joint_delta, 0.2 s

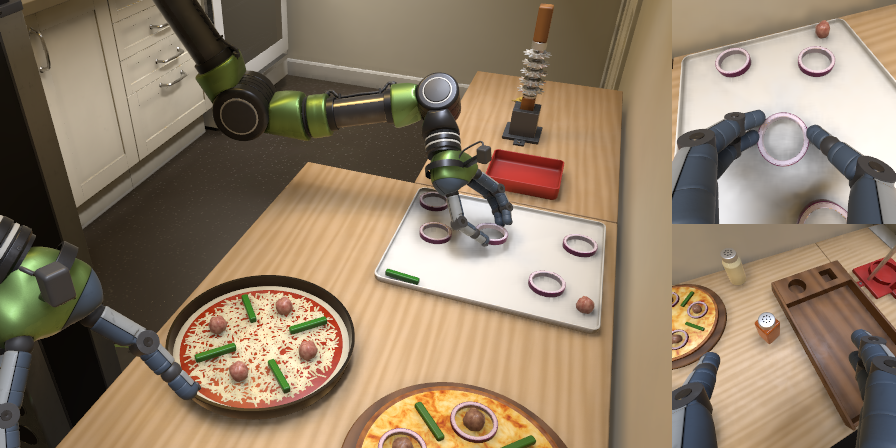R joints 43 9 137 50 -110 87, 473 -452 1027, 58 -35 -74, -42 -90 10, 126, tips 0 -75 146, 12 74 147, -12 74 147. L joints 11 22 79 51 -89 42, 721 209 838, 69 -20 -70, -39 -91 -12, 44, tips 0 31 145, 12 -27 146, -12 -32 147. Torso joints 561. Base. Camera 741 -688 1439, -26 78 -57, 95 32 0

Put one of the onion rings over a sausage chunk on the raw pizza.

R501500500501500500500 L468464587493488557485t500496499i500501500m500507499 B500500500
